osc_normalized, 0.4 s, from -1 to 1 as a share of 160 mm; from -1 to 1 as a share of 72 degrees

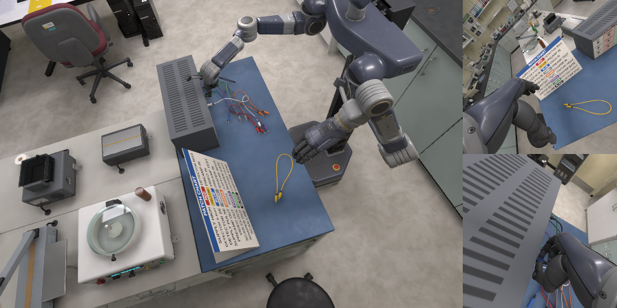R 634 -148 986, 13 18 -97, -9 -98 -19, 1, tips 18 35 105, 19 56 108, 6 45 62, -10 43 55, -22 42 51. L 376 433 1261, 0 0 -100, -100 0 0, 96, tips 15 12 123, 21 -106 124, 4 -106 125, -13 -107 122, -28 -104 102. Base. Camera 642 760 1994, -2 -47 -88, -96 27 -12

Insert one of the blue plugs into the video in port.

[0.052, 0.017, 0.003, 0.000, 0.000, 0.000, 1.00, 0.002, 0.030, -0.018, 0.007, -0.030, -0.023, 0.000, 0.000, 0.000, 0.000, 0.000, 0.000, 0.000, 0.000, 0.000, -0.001, 0.000, 0.000, 0.000, 0.000, 0.000, -1.00, 0.000, 0.000, 0.000, 0.000, 0.000, 0.000, 0.000, 0.000, 0.000, 0.000, 0.000, 0.000, 0.000, 0.000, 0.000, 0.000, 0.000, 0.000]
